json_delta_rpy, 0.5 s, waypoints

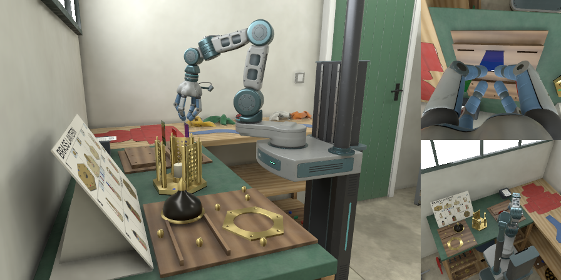R 407 -283 182, 13 -12 -98, 66 75 -1, 26, tips 0 -22 157, 23 0 157, 0 23 158, -22 0 158. Base. Camera 693 1013 394, -28 -93 -24, -96 30 -1

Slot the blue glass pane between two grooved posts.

{"arm": {"position": {"x": -0.6, "y": -4.6, "z": -2.5}, "rotation": {"roll": -0.5, "pitch": 0.0, "yaw": 0.0}, "thumb": {"thumb_x": 0.0, "thumb_y": 0.3, "thumb_z": 0.2}, "index": {"index_x": -0.7, "index_y": 0.0, "index_z": 0.7}, "middle": {"middle_x": 0.0, "middle_y": -0.2, "middle_z": 0.2}, "ring": {"ring_x": 0.3, "ring_y": 0.0, "ring_z": 0.2}}}
